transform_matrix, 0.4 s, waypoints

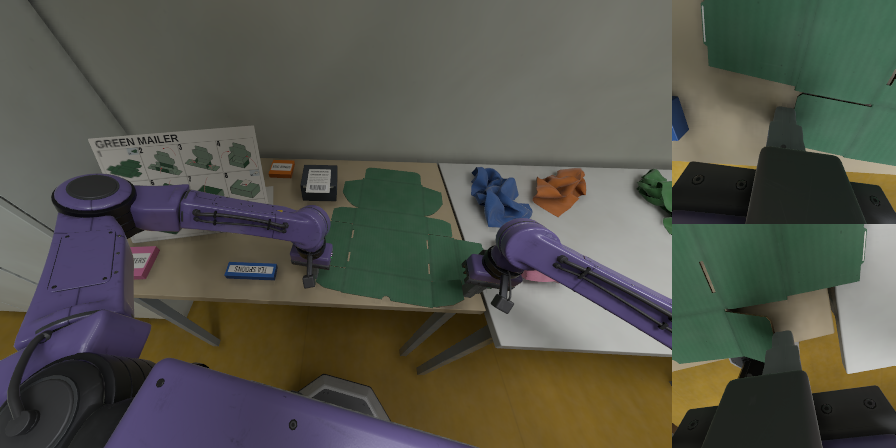R 432 -243 51, 0 6 -100, 6 -100 -6, 0. L 411 146 12, 1 2 -100, 6 -100 -2, 0. Base. Head 13 52. Camera 122 16 617, 61 14 -78, 23 -97 0
right matrix: 0.998 0.058 -0.003 0.432 0.059 -0.997 0.059 -0.243 0.000 -0.059 -0.998 0.051; gripper: 0.000
left matrix: 0.998 0.064 0.005 0.411 0.064 -0.998 0.016 0.146 0.006 -0.015 -1.000 0.012; gripper: 0.000
base: 0.000 0.000 0.000
head: 0.233 0.901

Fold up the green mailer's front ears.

right matrix: 0.998 0.066 -0.006 0.427 0.066 -0.993 0.098 -0.157 0.000 -0.098 -0.995 0.061
left matrix: 0.998 0.063 0.001 0.410 0.063 -0.998 0.003 0.145 0.001 -0.003 -1.000 0.011
base: 0.000 0.000 0.001
